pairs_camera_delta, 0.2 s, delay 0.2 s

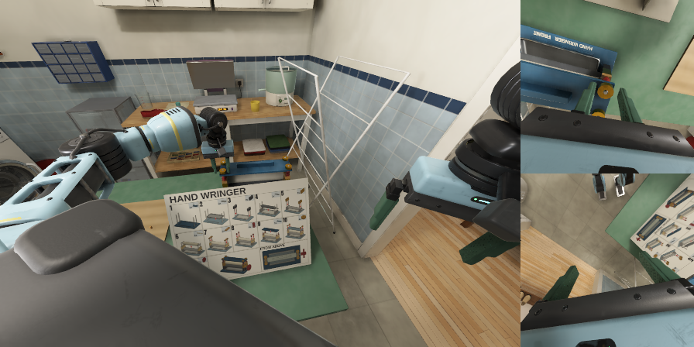R 246 97 268, 0 77 64, -89 -29 35, 110. L -155 -16 703, -1 77 64, -99 9 -11, 40. Base. Head 27 40. Camera 1439, 0 -77 -64

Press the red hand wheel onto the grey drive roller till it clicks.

R: position x=+0 y=+0 z=-1 | L: position x=-64 y=+6 z=-39 rotation rx=-0.3 ry=-4.1 rz=-3.5 grip=+3 | base forward=+0 left=+0 turn_left=+0.0
